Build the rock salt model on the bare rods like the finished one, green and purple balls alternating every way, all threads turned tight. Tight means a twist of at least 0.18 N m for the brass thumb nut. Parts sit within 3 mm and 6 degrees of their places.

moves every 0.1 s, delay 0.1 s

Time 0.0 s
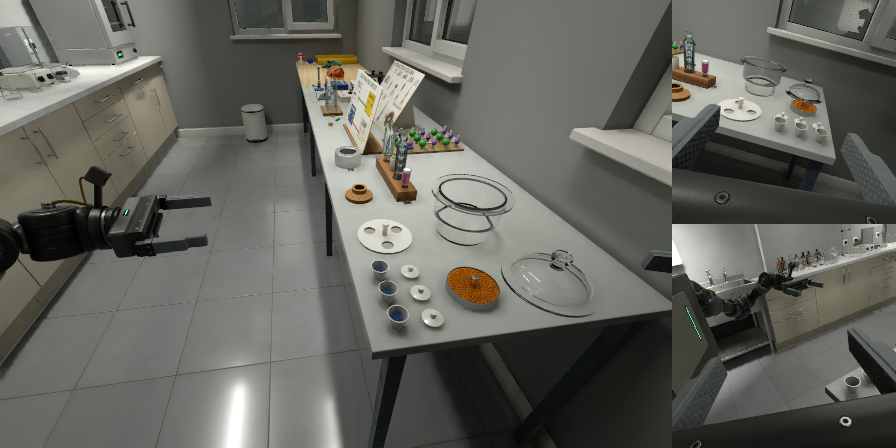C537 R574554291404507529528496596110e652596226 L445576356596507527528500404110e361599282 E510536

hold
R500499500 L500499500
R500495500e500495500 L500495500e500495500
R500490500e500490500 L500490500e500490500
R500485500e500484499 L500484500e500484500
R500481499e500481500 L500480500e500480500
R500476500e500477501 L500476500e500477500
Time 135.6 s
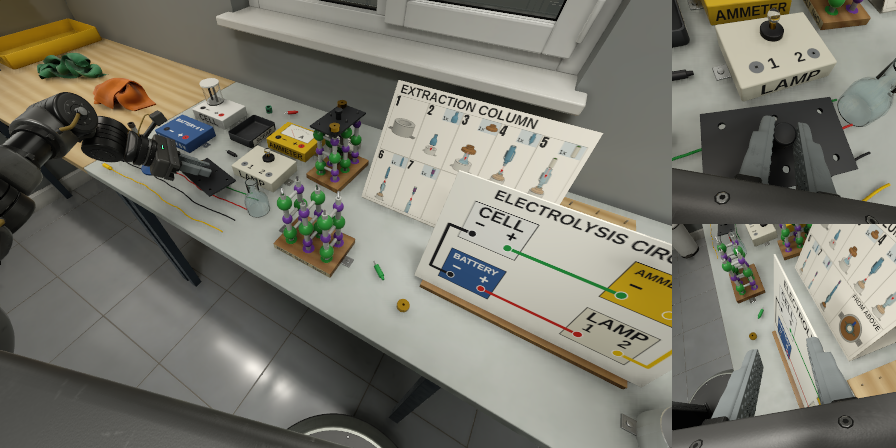C551 R599559304444564552568500573041e659542214 L418626402569565532542500409019e377575319 E513550

L532444485499497500500
L541450480499497500500
L550460475499497501500e493494495
L553467473499497502500
L557474471499497502500
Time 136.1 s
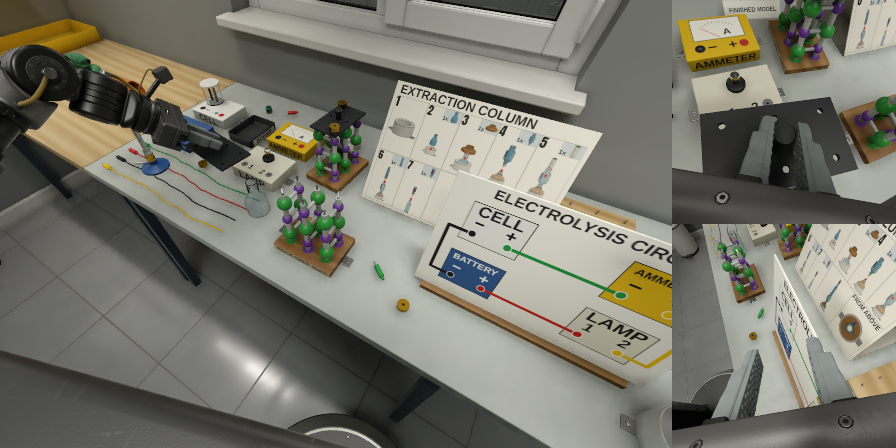C551 R599559304444564552568500573041e659542214 L440600392565567536548500412019e370569314 E513550

L559479470499496502500
L560484470500495500500
L558486471501494499500
L548489475501495498500
L537491480501496497500e513498512
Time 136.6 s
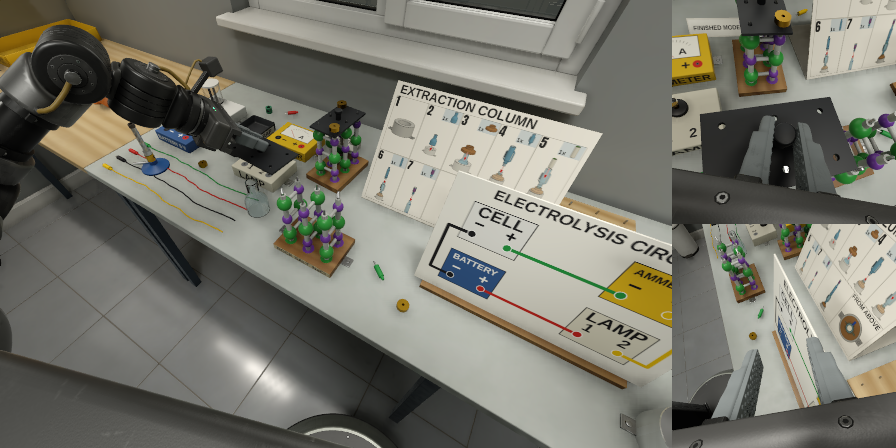C551 R599559304444564552568500573041e659542214 L466592378562567541555501416019e376570319 E513550

L525495486501497497500e507494507
L517497490501498498500e505496505
L510500494e505499504
L506501497500500499500e503500502
L503501499
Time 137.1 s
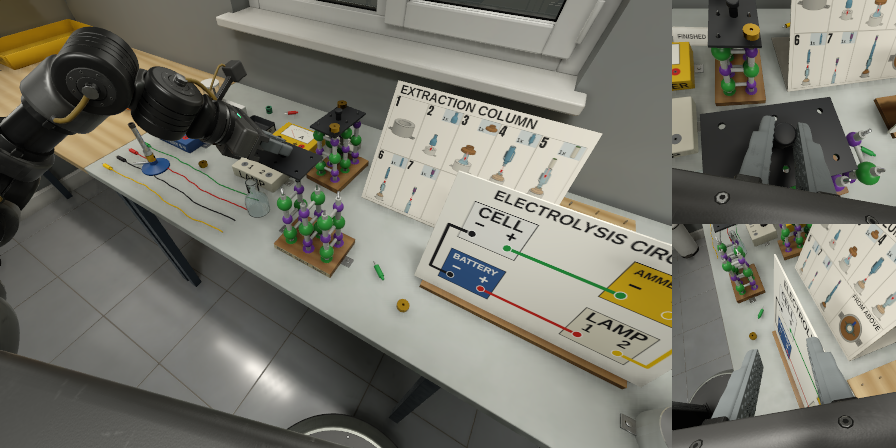C551 R599559304444564552568500573041e659542214 L476591373562565545558500419019e381569324 E513550

hold
hold
L506501491
L514502482
L520503476501499500500
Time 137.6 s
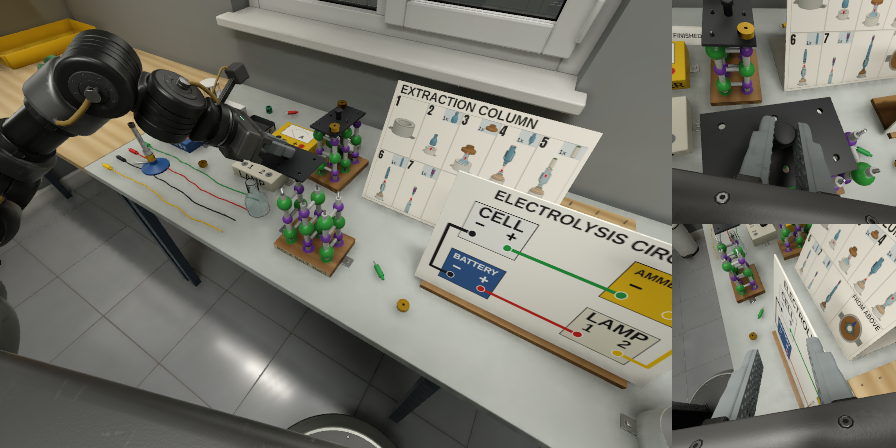C551 R599559304444564552568500573041e659542214 L478591370562564544558500419019e381569324 E513550

L522503474e510491509
L521504474e512489510
L519504476e511488510
L513507484e509495507
L506509493e502498502
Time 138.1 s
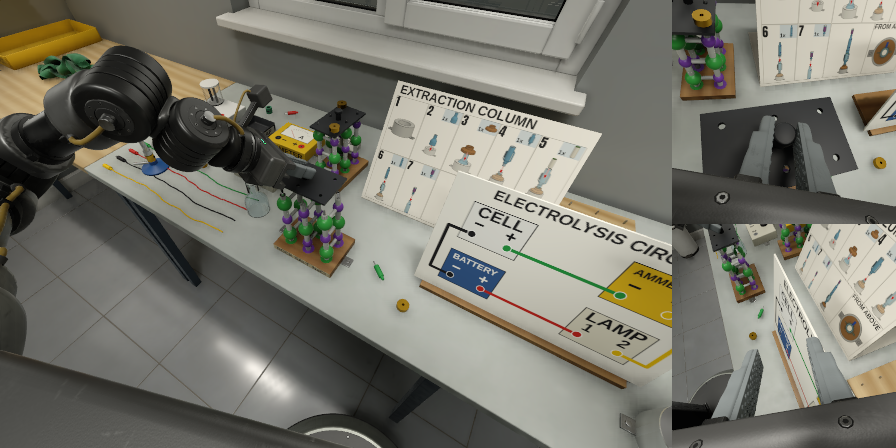C551 R599559304444564552568500573041e659542214 L488593358562564546559500419019e387566328 E513550

L502510498e499502499
L499508499e498504497
L499508499
L500507500
L500508500
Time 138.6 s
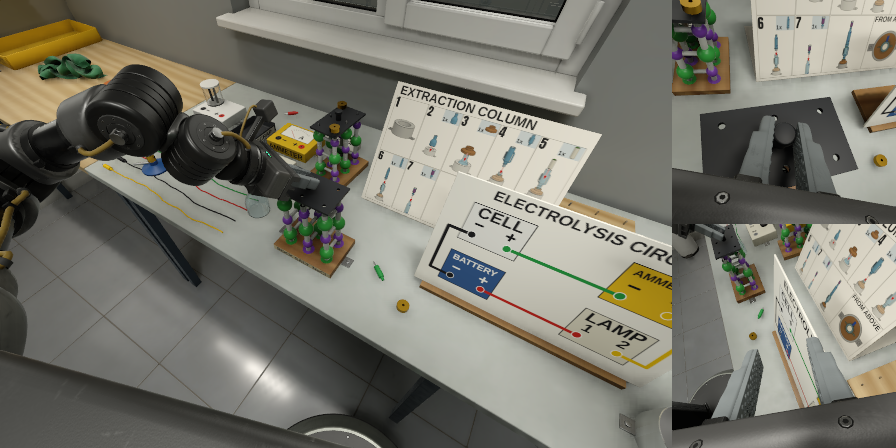C551 R599560304444564552568500573041e659542214 L489598357562564545559500419019e387568328 E513550

L500507500
L499508500
L499509500
L500506500
hold
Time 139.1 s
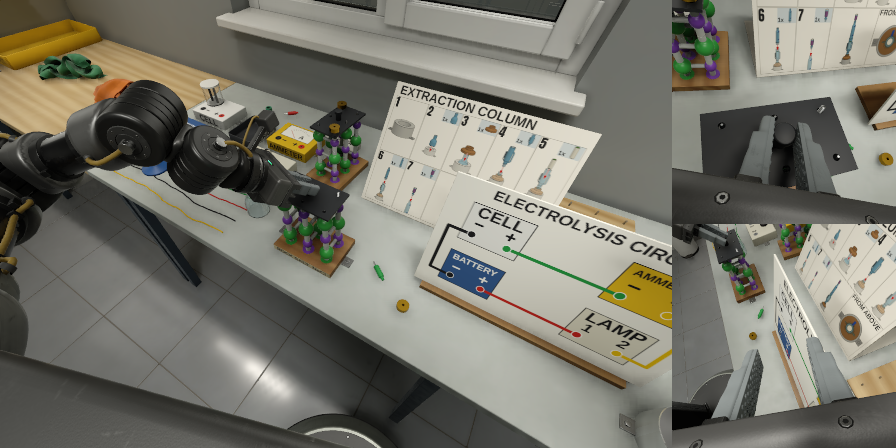C551 R599560304444564552568500573041e659542214 L489603357562564546559500419019e386572327 E513550

hold
hold
L500500500500500500513
hold
hold
hold
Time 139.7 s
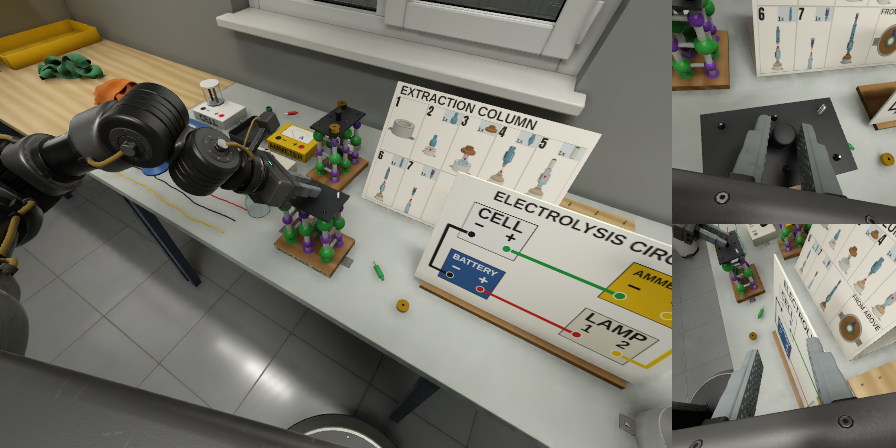C551 R599560304444564552568500573041e659542214 L489603357562564546559500419032e387572327 E513550

hold
hold
L499493499
L499482499
L491474506500498500512
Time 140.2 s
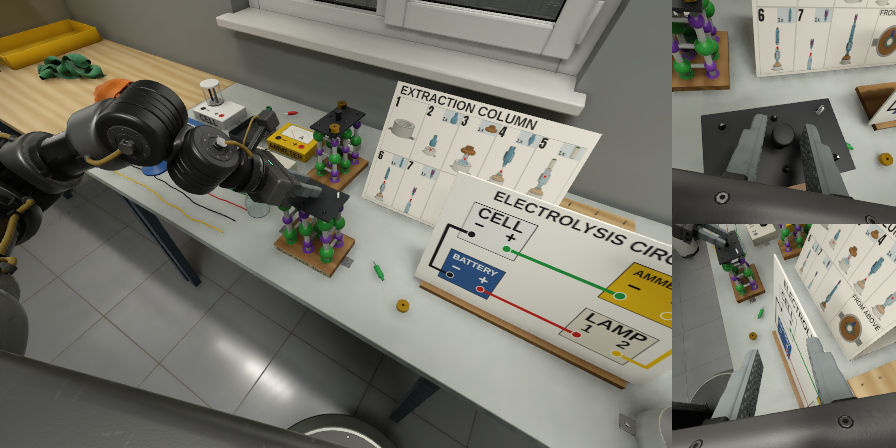C551 R599560304444564552568500573041e659542213 L489600357562564545559500419032e387569328 E513550

L477472516499495501500
L461477526499491502500
L450486531498489502500
L446496534498488502500
L446503535498487502500
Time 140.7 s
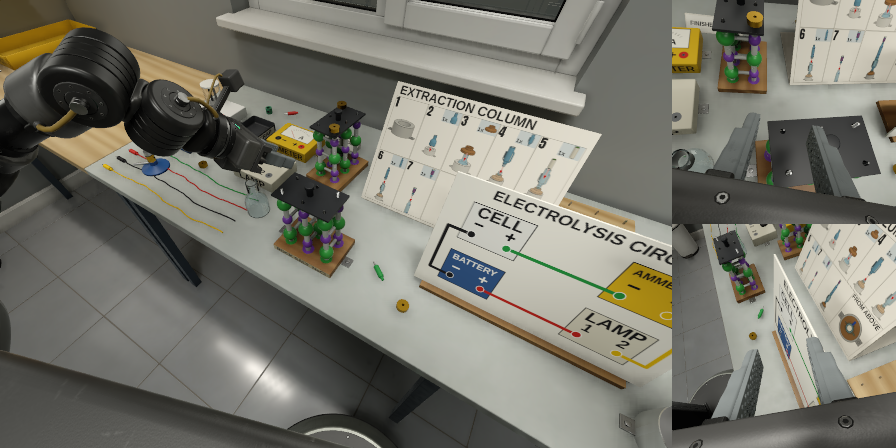C551 R599560304444564552568500573041e659542214 L470591370553567552570500429044e377561322 E513550

L447509535498486502500
L447514534498485502500
L448518533498484502500
L449522533498484502500
L450526532497484502500
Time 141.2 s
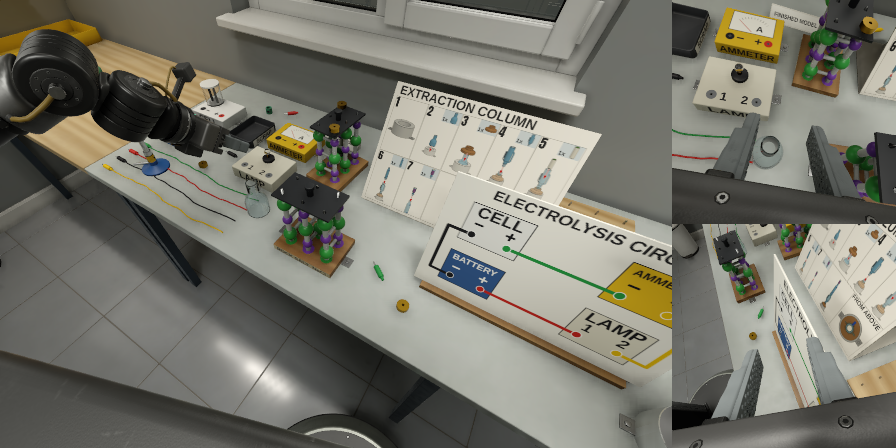C551 R599560304444564552568500573041e659542214 L446597385538570560585500447044e369562314 E513550

L451529531497484502500
L452531530498484501500e494505493
L452533530498485501500
L452532530498486501500
L454532530497486501500
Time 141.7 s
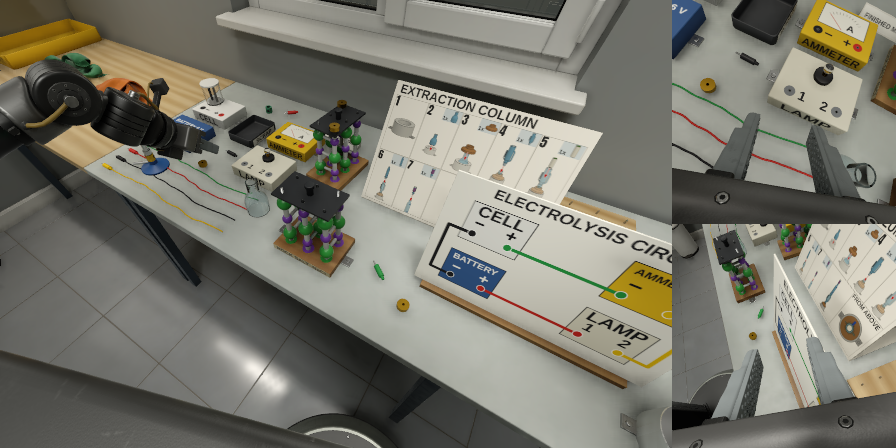C551 R599559304444564552568500573041e659542214 L419613402518574564596500473044e367566311 E513550

L454533530498487501500
L454532530498489501500
L462533530499492501500
L479535532499495500500
L494533528500498500500
